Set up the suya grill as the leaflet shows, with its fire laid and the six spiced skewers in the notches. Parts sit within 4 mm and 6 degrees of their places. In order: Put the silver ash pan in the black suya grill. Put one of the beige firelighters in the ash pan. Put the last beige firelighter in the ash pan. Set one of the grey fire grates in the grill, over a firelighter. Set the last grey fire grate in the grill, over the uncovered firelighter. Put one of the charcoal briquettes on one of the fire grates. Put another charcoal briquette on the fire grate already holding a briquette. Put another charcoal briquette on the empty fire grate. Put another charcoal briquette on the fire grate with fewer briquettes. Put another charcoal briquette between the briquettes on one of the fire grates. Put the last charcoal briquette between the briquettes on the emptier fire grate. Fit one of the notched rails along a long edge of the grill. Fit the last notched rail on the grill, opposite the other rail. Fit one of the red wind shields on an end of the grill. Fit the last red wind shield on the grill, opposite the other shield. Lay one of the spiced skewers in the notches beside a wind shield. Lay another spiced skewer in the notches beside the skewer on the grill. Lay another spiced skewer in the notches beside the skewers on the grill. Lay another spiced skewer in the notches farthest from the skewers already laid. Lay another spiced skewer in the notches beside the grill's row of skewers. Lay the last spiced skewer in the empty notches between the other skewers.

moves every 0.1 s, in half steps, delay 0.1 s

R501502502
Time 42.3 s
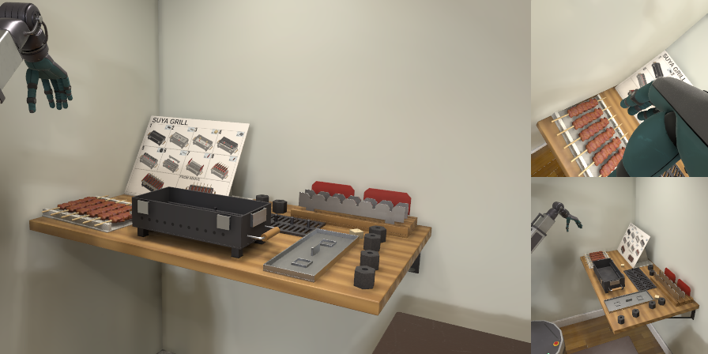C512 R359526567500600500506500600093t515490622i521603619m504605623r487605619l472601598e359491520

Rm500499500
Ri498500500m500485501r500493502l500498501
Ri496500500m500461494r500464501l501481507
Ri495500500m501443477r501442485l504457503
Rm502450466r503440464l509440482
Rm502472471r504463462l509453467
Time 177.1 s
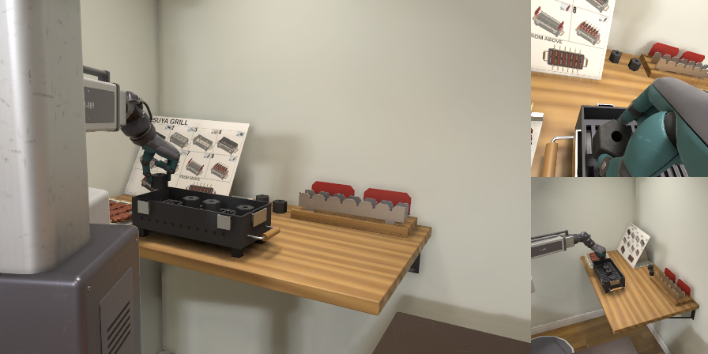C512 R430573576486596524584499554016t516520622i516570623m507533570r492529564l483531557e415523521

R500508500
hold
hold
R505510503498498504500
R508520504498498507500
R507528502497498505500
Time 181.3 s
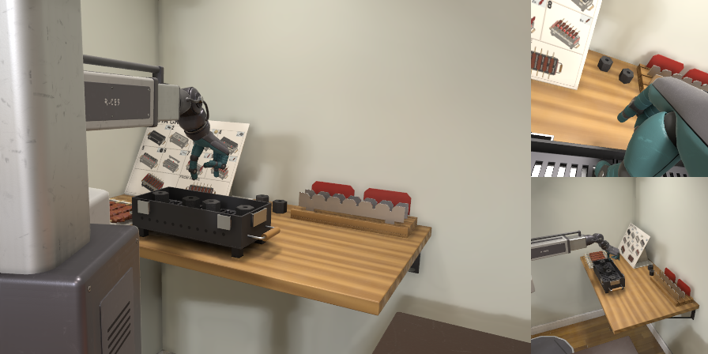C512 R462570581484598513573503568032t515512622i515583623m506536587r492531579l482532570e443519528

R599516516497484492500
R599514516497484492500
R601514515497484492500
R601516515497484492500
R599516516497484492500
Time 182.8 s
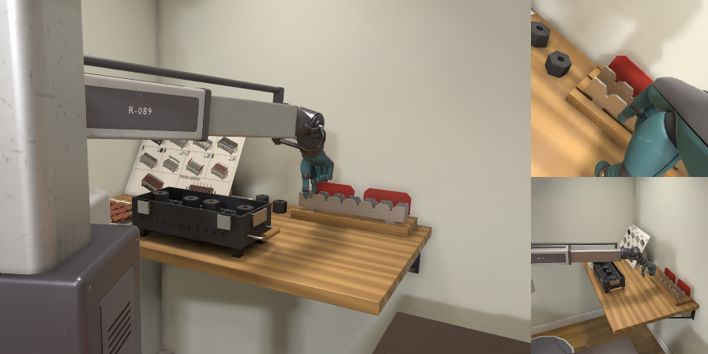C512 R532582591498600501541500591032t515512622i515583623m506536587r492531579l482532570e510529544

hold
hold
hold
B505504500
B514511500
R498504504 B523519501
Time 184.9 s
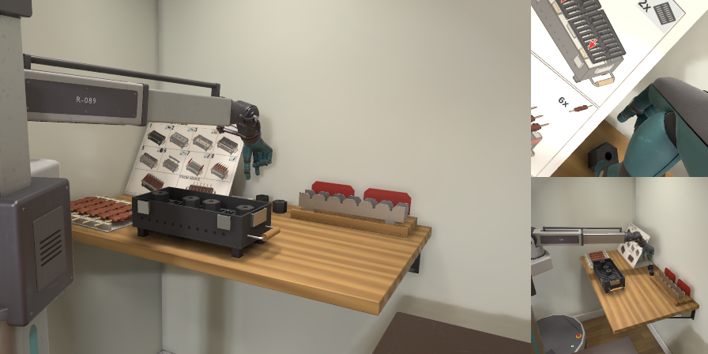C512 R490582648499600501540500592032t515512622i515583623m506536587r492531579l482532570e468529600

hold
R508508501
R521516501499498498500
R532530503
R537542502499498498500
R527542499
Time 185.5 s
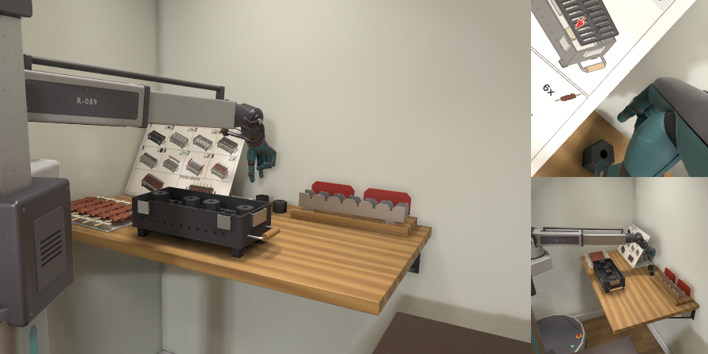C512 R494585648499600500539500592032t515512622i515583623m506536587r492531579l482532570e472532601

R510532497
R502516499
hold
R500502500
hold
R500504500
R499514498500498497500
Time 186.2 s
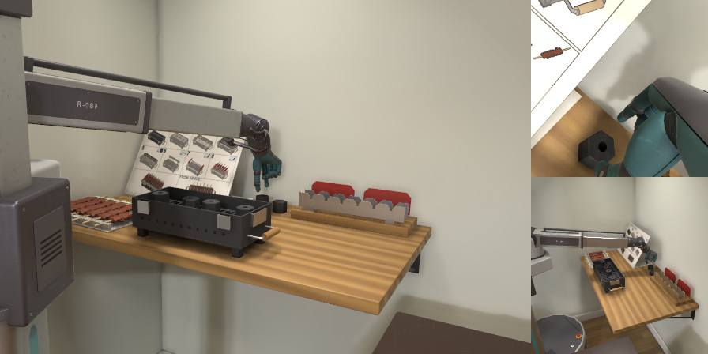C512 R498592647500600500539500592032t515512622i515583623m506536587r492531579l482532570e475538601

R499526498500496497500
R500538500
R500542500
R500536500
R500526500
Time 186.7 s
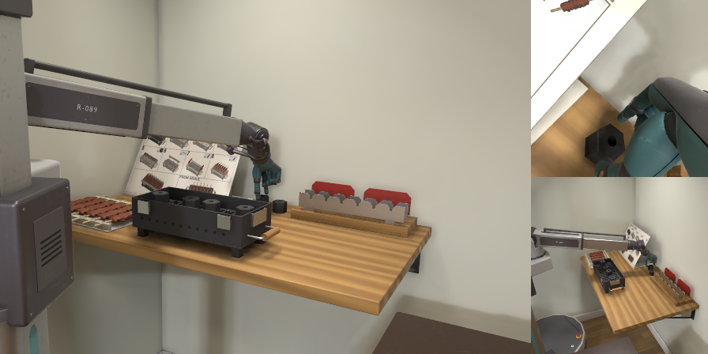C512 R498599647501600500537500593032t515512622i515583623m506536587r492531579l482532570e475544601

R500516500
hold
hold
Rt500502500
Rt500505500i500497500
hold
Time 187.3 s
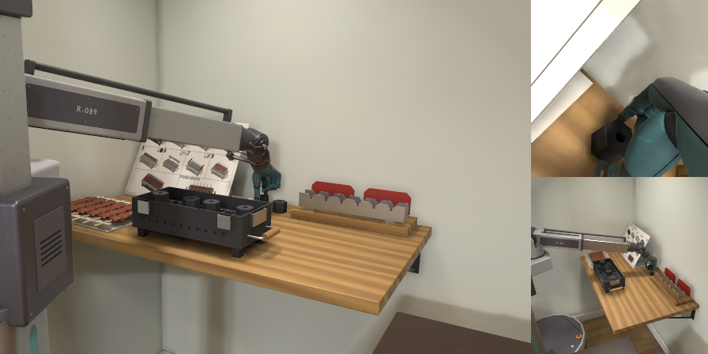C512 R498602647501600500537500593031t515513622i515583623m506536587r492531579l482532570e476547601

hold
Ri500497500
Ri500497500
Ri500496500
Rt500501500
Rt500502500i500495500
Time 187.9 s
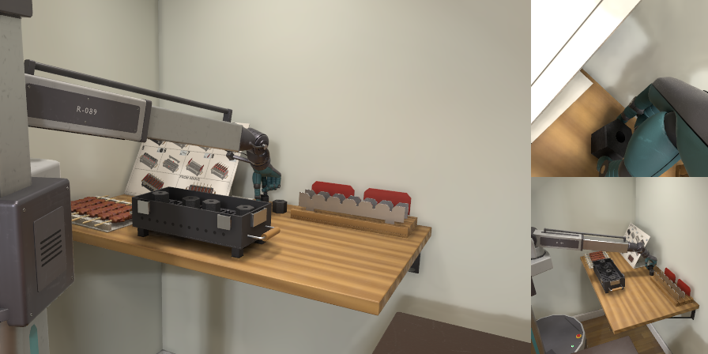C512 R498602647501600500537500593024t515517622i516577623m506536587r492531579l482532570e476547601

Rt500503500i500494500
Rt500504500i500494500
Rt500504500i500495500
Rt500504499i500494499r500500499
Rt501510497i501488498m500499497r500499496l501500498
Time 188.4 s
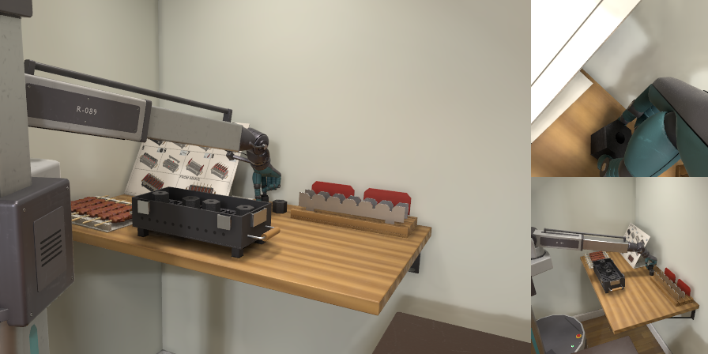C512 R498602647501600500537500593019t515519622i515572623m506536587r492531579l482532570e476547601

Rt501516496i502483497m500498496l501499496
Rm500498496r500499496
Rt501517496m500498496r500499496l501499496
Rm500498496r500499496l501500496
Rm500499496r500499496l501500496
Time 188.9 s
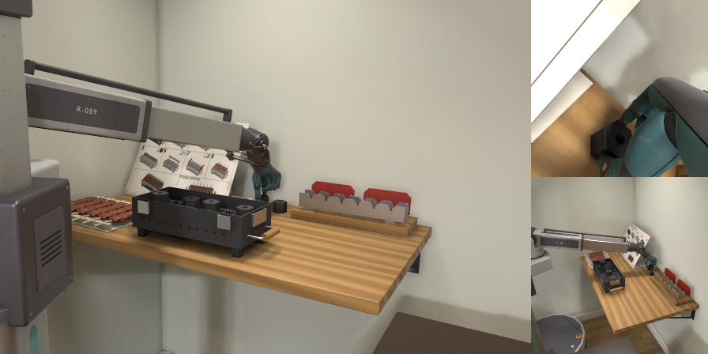C512 R498602647501600500537500593017t515519622i515569623m507534582r492530574l483531565e476547601

Rm500499496r500499496l501500496
Rm500499496r500499496l501500496
R500500500m500499496r500499496
R500490500m500499496r500499496l500500497
R498480497m500499496r500500496
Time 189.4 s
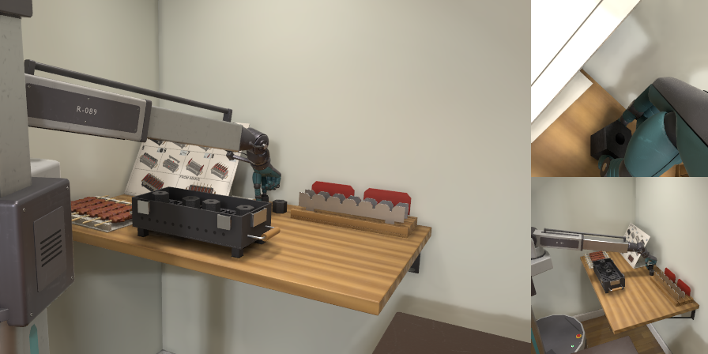C512 R498602647501600500537500593016t515520622i515569623m507532575r492528568l484531558e476547601

R495468481
R492460463500498500500m500500497r500500497
R486456440500494500500
R483458420500490500500
R480462406500488500500
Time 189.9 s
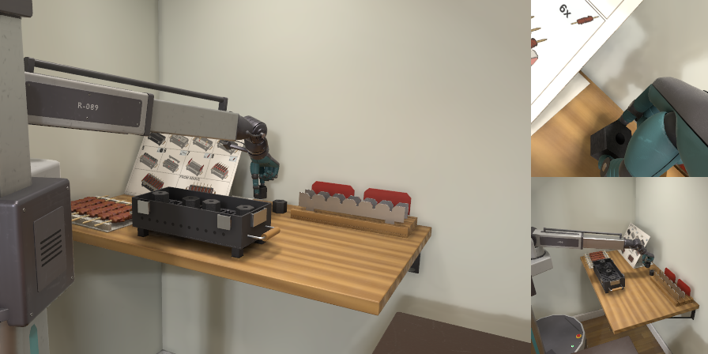C512 R495591637501600500534499594016t515520622i515569623m507532571r492528565l483531556e474538593

R480468406498486501500
R480470406498486501500
R480470406498486501500
R480472406498486501500
R479472405498486501500
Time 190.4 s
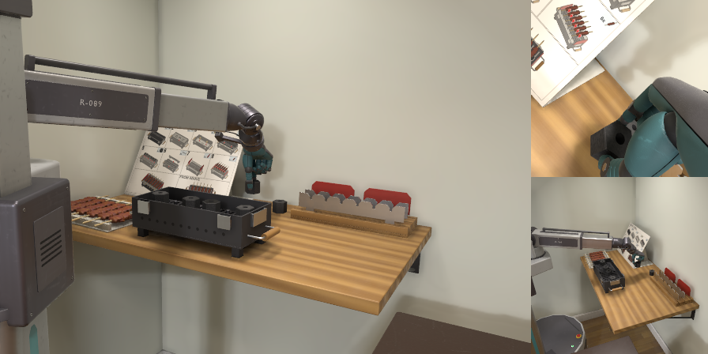C512 R490581611501600501522499598016t515520622i515569623m507532571r492528565l483531556e469529568

R480470404498486501500
R482472405498486501500
R480472404498486501500
R479472405498486501500
R479474405497486502500
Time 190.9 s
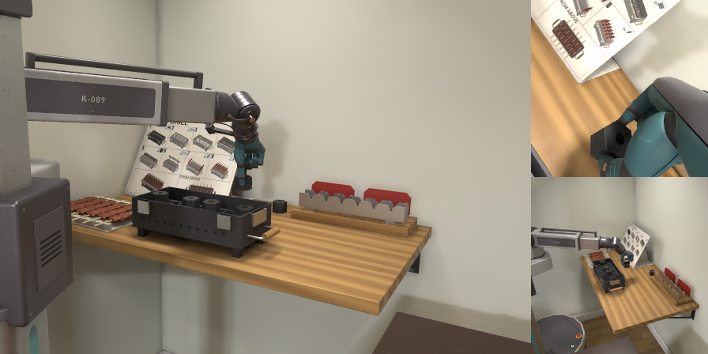C512 R484573585501600501509499600016t515520622i515569623m507532571r492528565l483531556e465522543

R479478405497486502500
R480484404498486501500
R482494405498488501500
R484512418498492501500
R488528439498494501500
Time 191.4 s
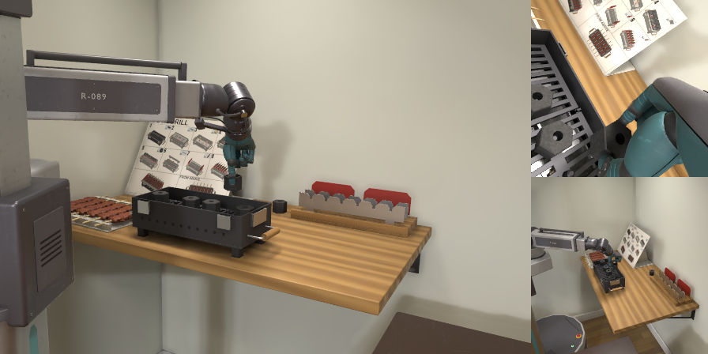C512 R478568559501600501498499600016t515520622i515569623m507532571r492528565l483531556e461517520

R494534467
R497530487
R500518497
hold
hold
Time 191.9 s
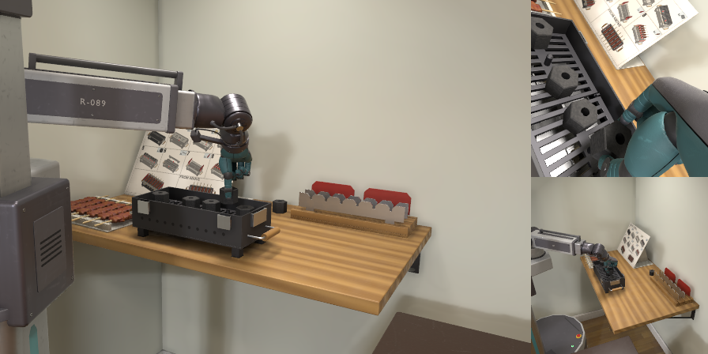C512 R477574552500600501496499600016t515520622i515569623m507532571r492528565l483531556e460522513

hold
hold
R497512505496502501500
R496522508494502502500
R497530505496502501500
R500534503
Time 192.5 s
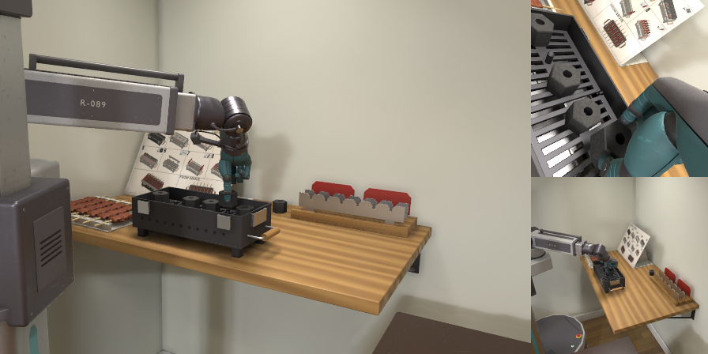C512 R477577553499600498497502600016t515520622i515569623m507532571r492528565l483531556e460523515

R501528502
R500524500
R498518501
R500516503
hold
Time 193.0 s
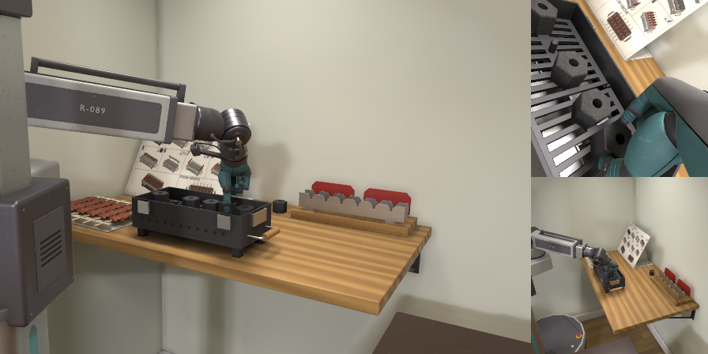C512 R476583553500600497497503600016t515520622i515569623m507532571r492528565l483531556e459529515

R500504500
hold
hold
Rt502512497i501489498
Rt500504499i500496499r500500499
Rt500499500i500501500r500500499
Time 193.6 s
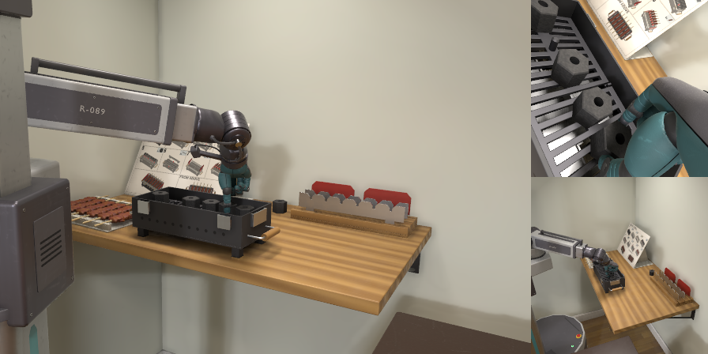C512 R476584553500600497497503600016t515519622i515570623m507532571r492528565l483531556e460529515

Rr499500500
Rt500499500i500501500r499500500
Rt500499500r500500499
Rt500497500i500503500r500500499
Rt500494500i500508500m500501503r500500503l500499504
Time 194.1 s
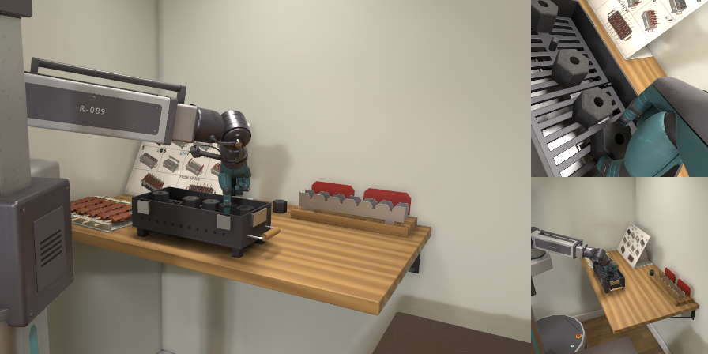C512 R476584553500600497497503600019t515517622i515572623m507532571r492528565l483531556e460529515

Rt500495500i500508500m500501507r500500505l500500505
Rt500498500m500501506r500502508l499501510
Rt500501500m500502510r500501505l499501507
Rt500502500m499503509r500501503l500501504
Rm499503508r499501503l500501502
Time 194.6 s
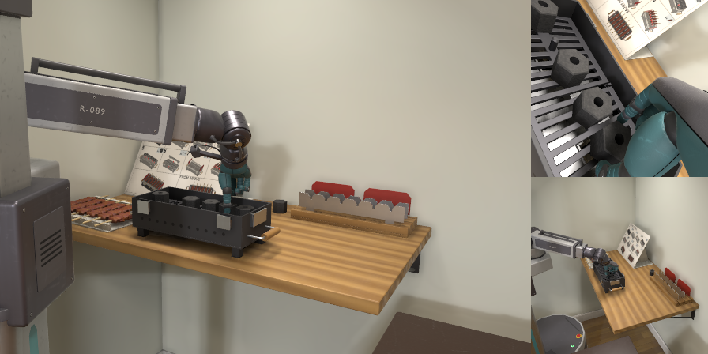C512 R477584553500600497497503600028t515513622i515580623m507534581r492529573l482531565e460529515

Rm500501503l500501502
Rm500501502r500501503l500501502
Rr500501502l500501502
R498492501r500501502l500500503
R500478503t500499500i500502500l500500503
R502466506t500498500i500503500l500500501
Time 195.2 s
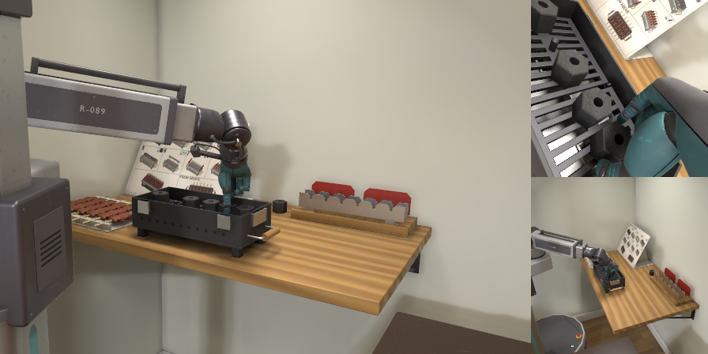C512 R476583553500600497497503600028t515514622i515580623m506536587r491531577l482532569e459529515

R507462515500502500500l500500501
R516470540500508500500
R528480565500516500500t500499500
R535492577500524500500
R536500586502532499500
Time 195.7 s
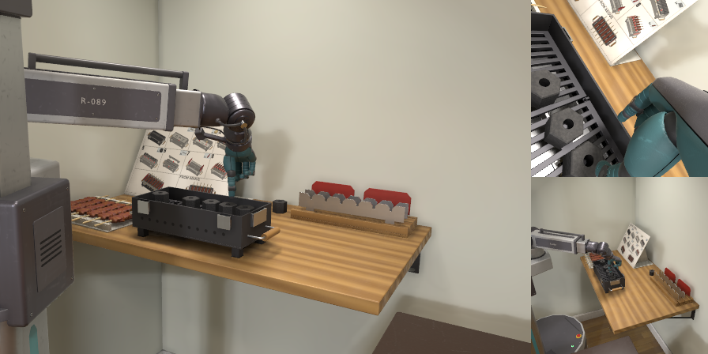C512 R480574561499600497504503600032t515513622i515583623m506536587r491531578l482532570e462522522

R536506586502534499500
R535508584502534499500
R536508586502536499500
R535510584503536498500
R535510584503536498500
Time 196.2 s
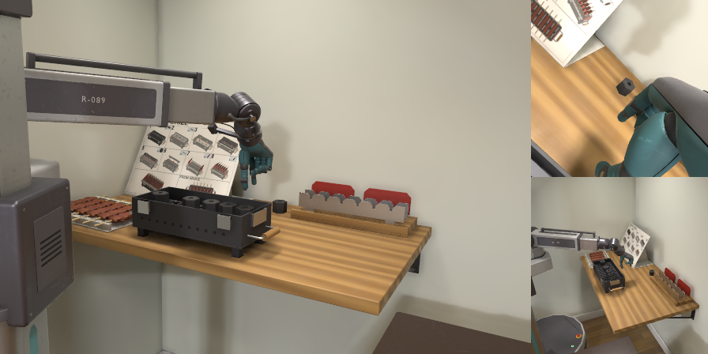C512 R490575584498600497534503594032t515512622i515583623m506536587r491531578l482532570e466522543

R535510584502536499500
R536512586500534497500
R538514584502534496500
R537514583502536496500
R535518584502536499500
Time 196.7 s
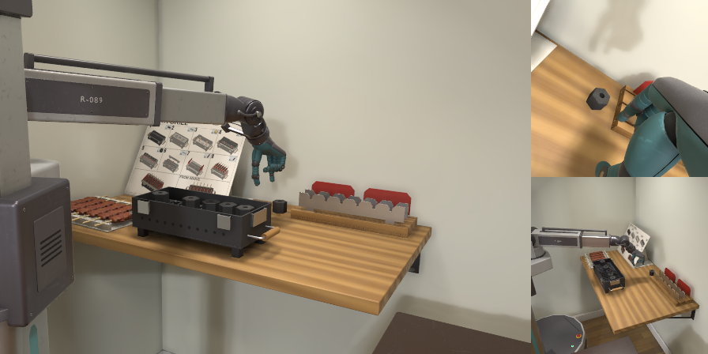C512 R500577607498600499563502578032t515512622i515583623m506536587r491531578l482532570e469525566

R534524583502534499500
R534532580500534497500
R530544571500528497500
R523552556500518497500
R515546532
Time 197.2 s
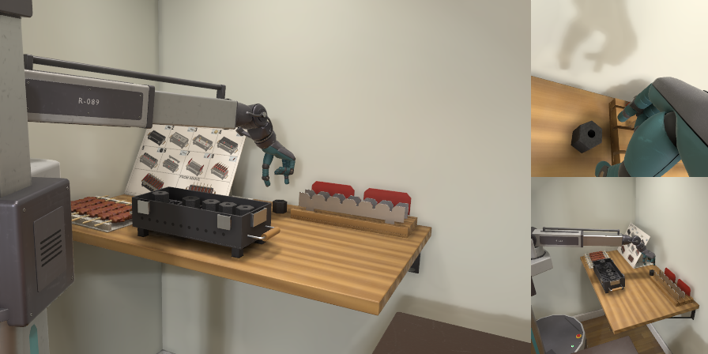C512 R510585628499600499584501555032t515512622i515583623m506536587r491531578l482532570e473531591

R506534511502504499500
R501520502
hold
hold
hold
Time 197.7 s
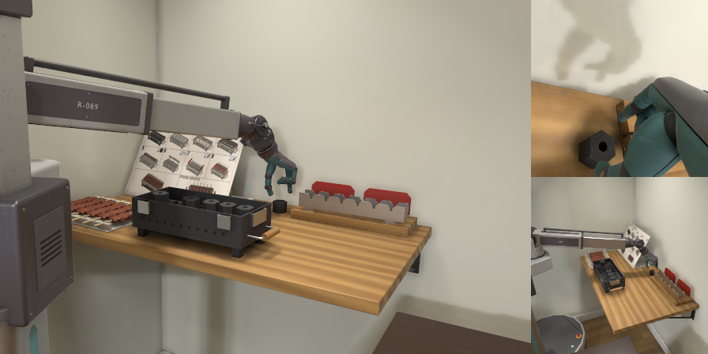C512 R512592632500600500586500551032t515512622i515583623m506536587r491531578l482532570e475538596

R500514500499498498500
R499526498
R499538498500498500500
R500542500
R501536502
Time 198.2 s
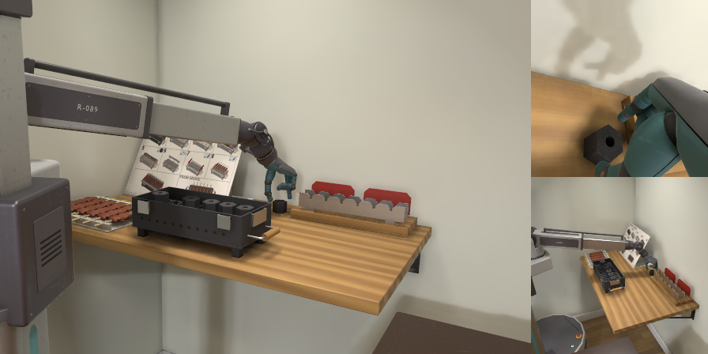C512 R512598632500600500585500552032t515512622i515583623m506536587r491531578l482532570e475542596

R500526500
hold
R500504500
Rt500501500i499497500
Rt500504500i499494500
hold
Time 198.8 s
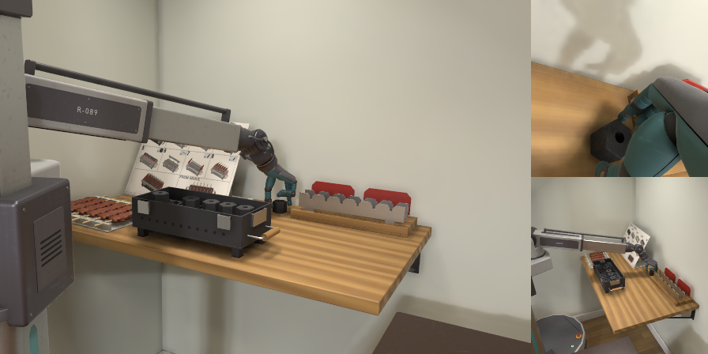C512 R512602632500600500585500552032t515512622i515583623m506536587r491531578l482532570e475547596

Ri500496500
Rt500502500i500496500
Ri500495500
Rt500502500i500494500
Rt500503500i500494500
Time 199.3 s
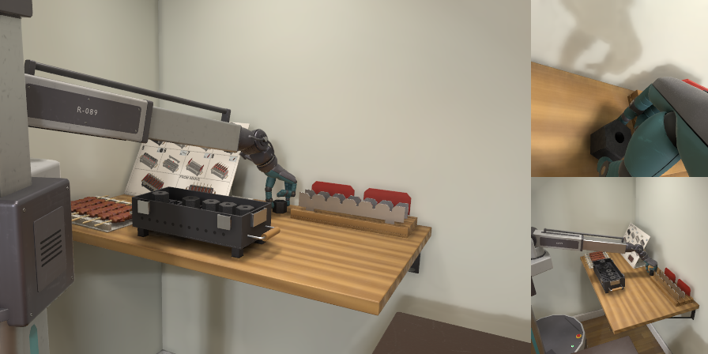C512 R512602632500600500585500552023t515517622i515574623m506536587r491531578l482532570e475547596

Rt500503500i500494500
Rt500504500i500497500
Ri501494499r500500499l501500500
Rt501510498i502489498m500499497r500499496l501500498
Rt501516496i502483497m500498496l502499496
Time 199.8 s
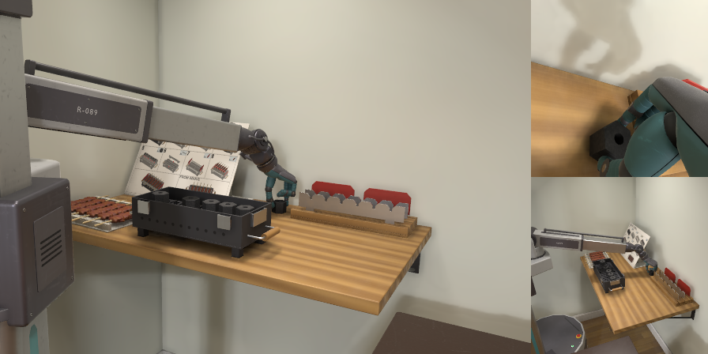C512 R512602632500600500585500552019t515518622i515569623m506536587r491531578l482532570e475546596

Rm500498496r500499496
Rt501516496m500498496r500499496l502499496
Rm500498496r500499496l501499496
Rm501499496r500499496l501499496
Rm501499496r500499496l501500496
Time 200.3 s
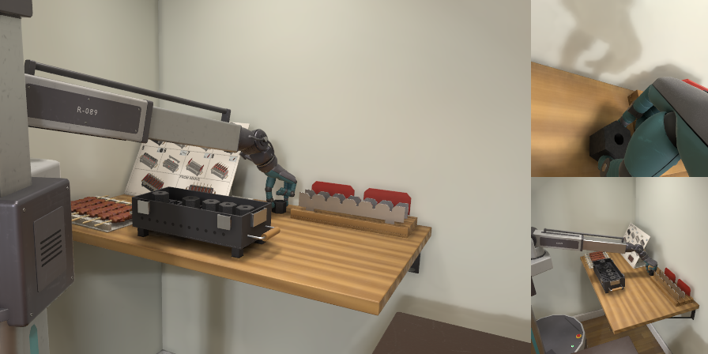C512 R512602632500600500585500552017t515519622i515569623m506533580r492530572l483530563e475547596

Rm500499496r500499496l501500497
Rm500499496r500499496l501500497
R500494500m500499496r500499496l500500498
R498482501
R496466501m500500497r500500496l500501499
R490454500
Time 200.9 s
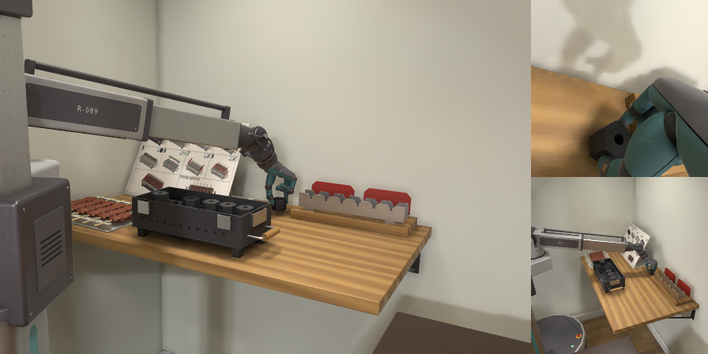C512 R512599632500600500585500552016t515519622i515569623m507532574r492528567l483530558e475545596

R477440500
R460430498500498500500m500500497r500501498
R443432499
R430440499
R422452498
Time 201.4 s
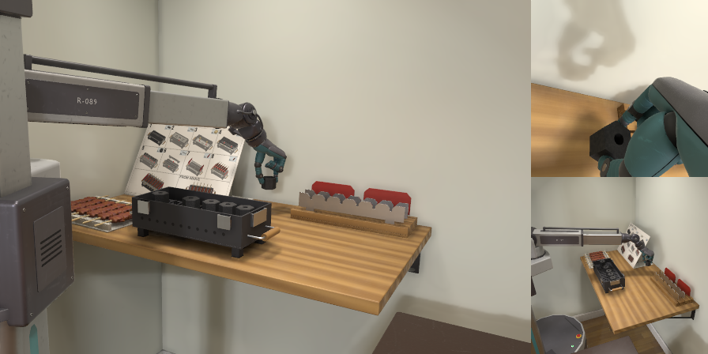C512 R501581632500600500585500553016t515519622i515569623m507532570r492529565l483531557e467530594

R419462497500498500500
R425470498
R430478499
R449488499
R472494499
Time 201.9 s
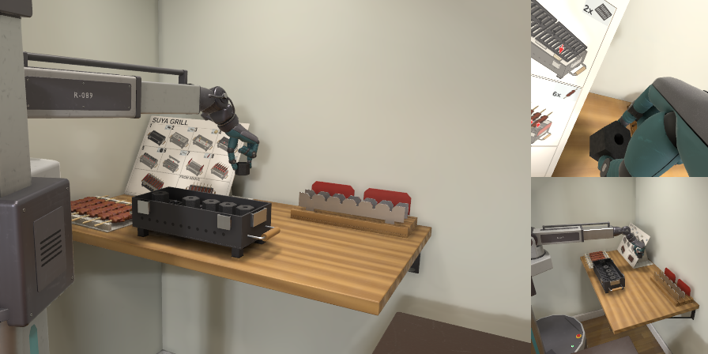C512 R481572631501600500585499553016t515519622i515569623m507532570r492529565l483531557e447521592

R487498500
hold
hold
hold
B493500500
B481500500
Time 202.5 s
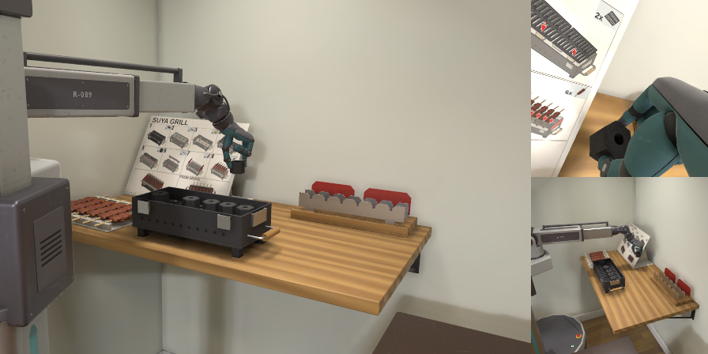C512 R478571631501600500585500553016t515519622i515569623m507532570r492529565l483531557e444520591

B468500500
B458500500
R499500498 B449500500
B442500500
B438500500
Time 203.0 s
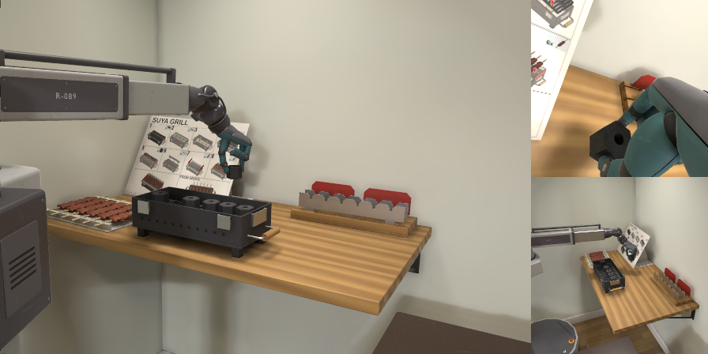C512 R477571609500600500585500553016t515519622i515569623m507532570r492529565l483531557e443520573

B438500500
B443500500
B449500499
B457500499
B468500500
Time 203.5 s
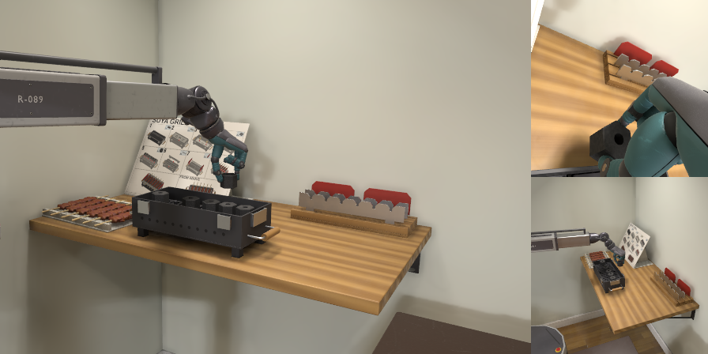C512 R476571578501600500585499553016t515519622i515569623m507532570r492529565l483531557e441520541

B482500500
hold
hold
hold
hold
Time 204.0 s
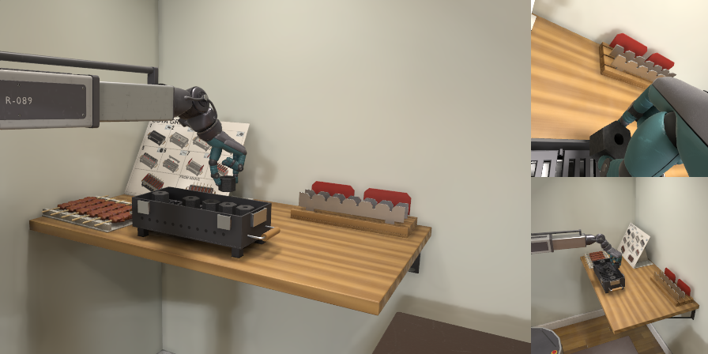C512 R475571571500600500585500553016t515519622i515569623m507532570r492529565l483531557e441520532

R487498500
R470494501
R443490499
R419486497
R404488497500498500500
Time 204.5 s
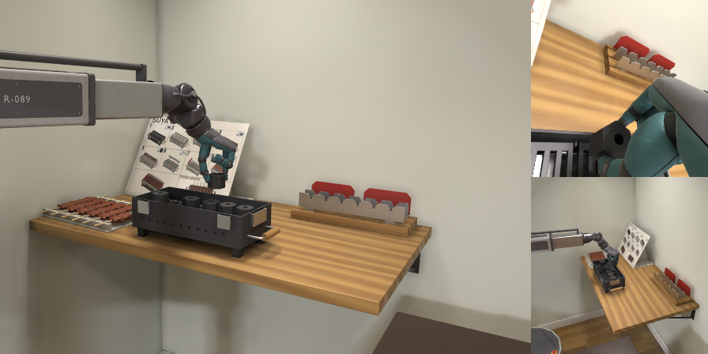C512 R466569571501600500585499553016t515519622i515569623m507532570r492529565l483531557e435518531

R399496498
R408514499498498501500
R429530500
R458534502
R484530502
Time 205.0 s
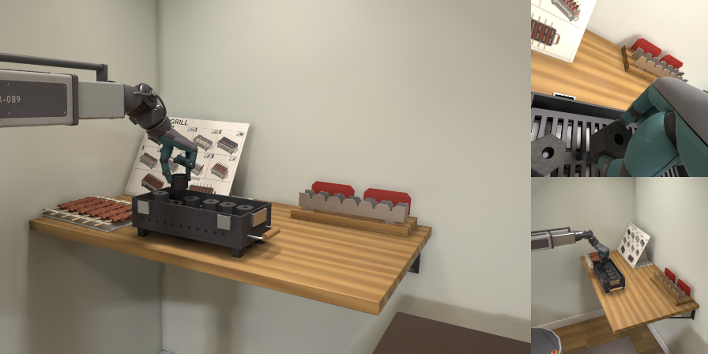C512 R443571570501600500584499554016t515519622i515569623m507532570r492529565l483531557e414519529

R497520502
R500510500500500503500
hold
hold
R500510500500502503500
